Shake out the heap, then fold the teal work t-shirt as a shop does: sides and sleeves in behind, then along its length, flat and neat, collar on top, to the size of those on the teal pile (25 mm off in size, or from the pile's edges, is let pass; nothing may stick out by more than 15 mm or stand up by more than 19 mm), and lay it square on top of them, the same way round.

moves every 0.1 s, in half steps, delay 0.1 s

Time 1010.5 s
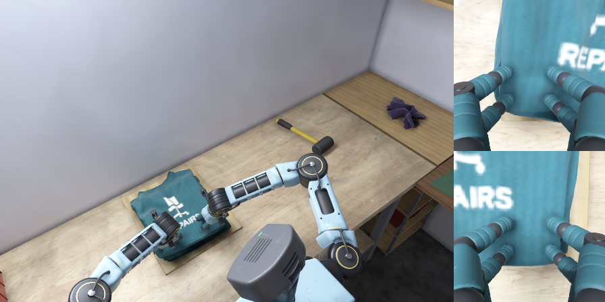C545 R473771434479593531583500556035t519475631i519525631m481526631r481474631e558702428 L432771412479592532583500556034t518525631i519475631m481475631r481525631e411699329

L501502497r500501500
hold
Rr500501500
hold
L502500499
hold
Rr500500499 Lm500499501
R504502498 L504502498499500498500
Rm500499500
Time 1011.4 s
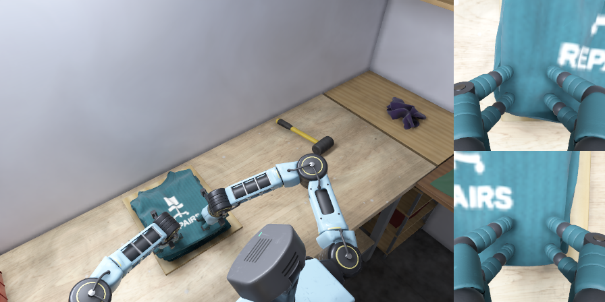C545 R473772434479593531583500556035t519475631i519525631m481526631r481475631e558703428 L432772412479592532583500556034t518525631i519475631m481475631r481526631e411699329

R504502500 L505502497
R505500502500502500500 L507502497
R505500502 L507502497
R505500502r500501501 L509500496
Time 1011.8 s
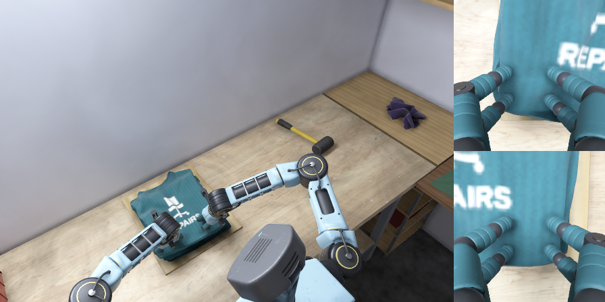C545 R473772434479593531583500556035t519475631i519525631m481525631r481474630e558703428 L433772412479593531583500556034t518525631i519475631m481474631r481525631e412699329

R505500502 L510500498500500500500m500501500
R506500504m500501500 L510500498
R506500504r500502500 L510500498
R506500504r500503500 L511500495
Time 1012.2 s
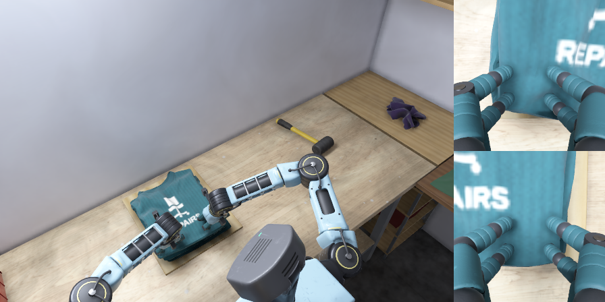C545 R474772434479593531583500555035t519475631i519525631m481525631r481473631e559703428 L434772412479593531583500556035t518525631i519475631m481474632r481526631e412699330

R508500503 L511500495
R508500503r500504500 L513500494m500501499
R509502505 L514500496
R509502505r500504499 L514500496
